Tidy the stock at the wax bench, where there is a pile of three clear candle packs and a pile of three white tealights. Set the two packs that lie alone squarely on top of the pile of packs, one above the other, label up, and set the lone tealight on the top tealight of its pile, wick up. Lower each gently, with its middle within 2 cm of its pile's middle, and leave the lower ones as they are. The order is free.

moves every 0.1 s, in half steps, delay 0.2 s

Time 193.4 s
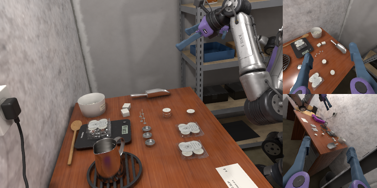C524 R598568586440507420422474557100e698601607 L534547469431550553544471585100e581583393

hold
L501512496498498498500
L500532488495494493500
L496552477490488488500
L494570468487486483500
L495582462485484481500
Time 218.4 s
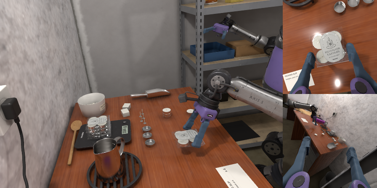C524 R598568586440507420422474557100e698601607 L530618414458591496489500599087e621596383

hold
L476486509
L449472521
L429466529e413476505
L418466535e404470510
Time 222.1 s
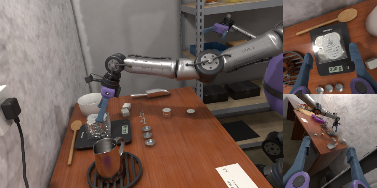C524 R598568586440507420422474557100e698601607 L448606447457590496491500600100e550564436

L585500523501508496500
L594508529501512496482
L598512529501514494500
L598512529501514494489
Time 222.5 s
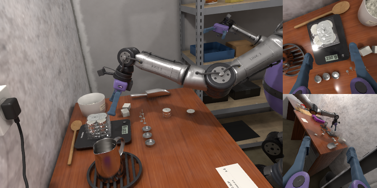C524 R598568586440507420422474557100e698601607 L462603452458591497495501600100e556573421

L596512529499516494500
L596514529499516494491e531510457
L596514529501516494500
L596512529502516492500
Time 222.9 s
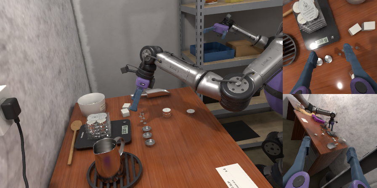C524 R598568586440507420422474557100e698601607 L484605458460591501506501600073e564577407

L596512529500516492500
L596512529499516494500
L596512529501516494500e523502476
L596512529501514494500e520508483
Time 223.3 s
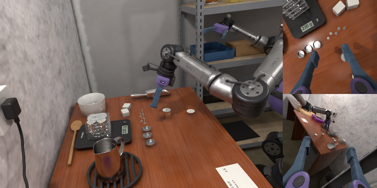C524 R598568586440507420422474557100e698601607 L505608464463593506518501598064e571577399

L596514529499512496500e517508487
L594514529499512496500e514510493
L582516526501508496500
L569522522501504496500
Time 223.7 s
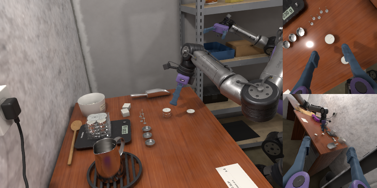C524 R598568586440507420422474557100e698601607 L527610471467594509529501596064e575578394

L548528516
L528528512
L515518507
L504506501
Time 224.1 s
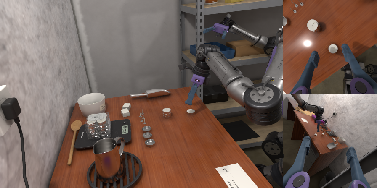C524 R598568586440507420422474557100e698601607 L542615475469594511532500595064e578581394

hold
hold
L496522501
L494544501
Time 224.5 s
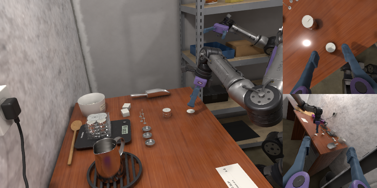C524 R598568586440507420422474557100e698601607 L544617476469594511533500595064e578582394

L494550501e516520499
L496544501
L498534502
L496522501
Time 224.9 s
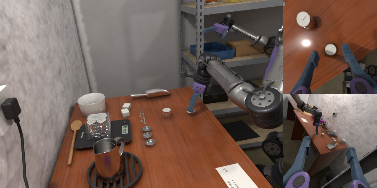C524 R598568586440507420422474557100e698601607 L543625476469595511533500595064e580585394

L498512502
hold
hold
L500498500500500500462
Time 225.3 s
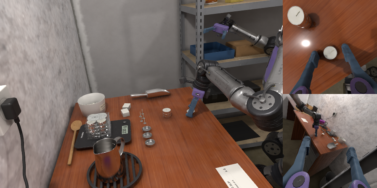C524 R598568586440507420422474557100e698601607 L542630477469595511533500595064e582587394

hold
hold
hold
hold
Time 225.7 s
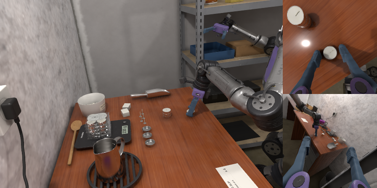C524 R598568586440507420422474557100e698601607 L542630477469595511533500595038e582587394

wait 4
L500492500
L498482500
L496472499
L492466498
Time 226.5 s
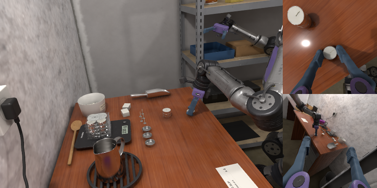C524 R598568586440507420422474557100e698601607 L542629477469595511533500595036e582586394

L482460498
L474458499e485490505
L468466496e489494506
L466478495
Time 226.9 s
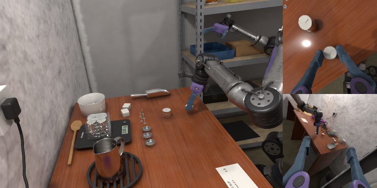C524 R598568586440507420422474557100e698601607 L540622476469594511533500595036e579583395

L478490498
L492498498
hold
hold
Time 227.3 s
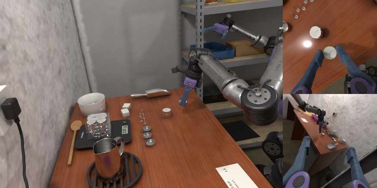C524 R598568586440507420422474557100e698601607 L534617476469595511532500595036e577582396

L476500497500496500500
L450500494500492500500
L442502493500490500500
L442500493500488502500
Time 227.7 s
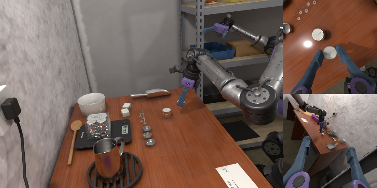C524 R598568586440507420422474557100e698601607 L530617475469595510531500595036e576582396

L450502494500490502500
L458504496
L472510497
L486518497
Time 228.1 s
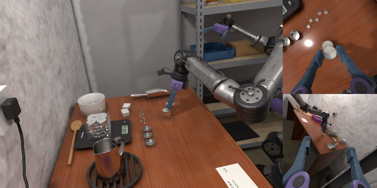C524 R598568586440507420422474557100e698601607 L518617474468595507523500597036e573583401

L496518499
L500514500
L500508502
L500506500500498500524
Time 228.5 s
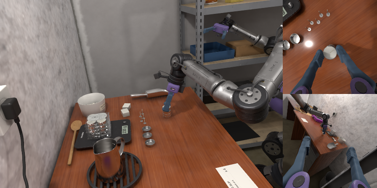C524 R598568586440507420422474557100e698601607 L515621473468594507524500597036e573584402

hold
hold
L500502500
hold
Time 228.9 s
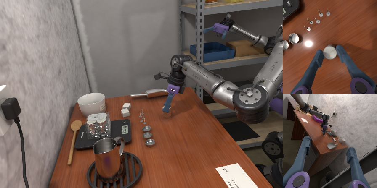C524 R598568586440507420422474557100e698601607 L515622473468594507523500597042e573584402

hold
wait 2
L502478500
L504454499e492492498
L513434496e490484498
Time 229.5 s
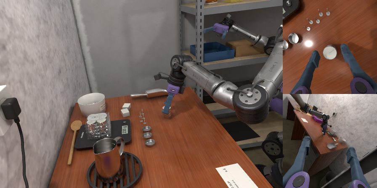C524 R598568586440507420422474557100e698601607 L515622473468594507523500597060e573584402

L521424496e489478496
L524422494
L525432495e486462489
L521444496e487454485
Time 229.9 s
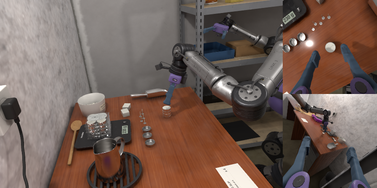C524 R598568586440507420422474557100e698601607 L518608473467594507523500597060e571581401

L517458495e491458484
L511478498e496474489
L504494499e499492496
L500500500
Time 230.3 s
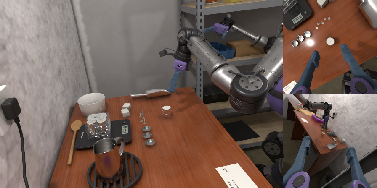C524 R598568586440507420422474557100e698601607 L523595472467594507523500597060e568572398

hold
hold
hold
hold
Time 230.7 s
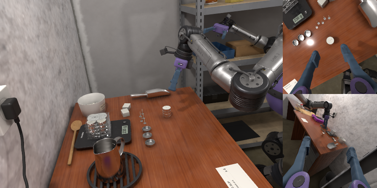C524 R598568586440507420422474557100e698601607 L523594472468594507523500597060e568571398

hold
hold
hold
hold
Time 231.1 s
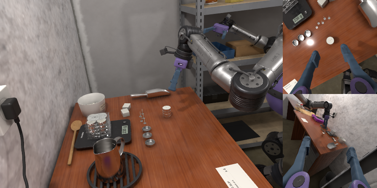C524 R598568586440507420422474557100e698601607 L523594472468594507523500597060e568571398

hold
hold
hold
hold
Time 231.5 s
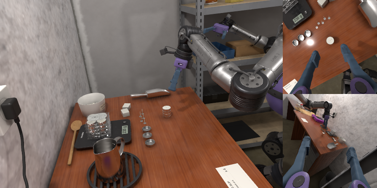C524 R598568586440507420422474557100e698601607 L523594472468594507523500597060e568571398

done
